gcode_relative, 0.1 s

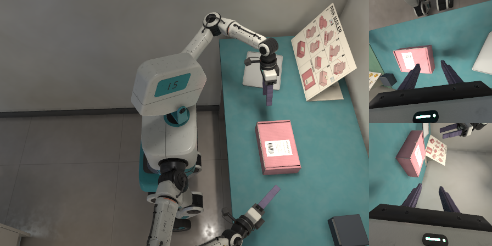R 436 -263 1077, 70 69 -17, 16 8 98, 58. L 472 174 1080, 10 -34 -94, -1 94 -34, 70. Base. Camera 149 -613 2329, -4 47 -88, 100 -1 -5

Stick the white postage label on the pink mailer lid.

T1 G91 G1 X0.0 Y0.0 Z0.0 A0.0 B0.0 C0.0 S61.0
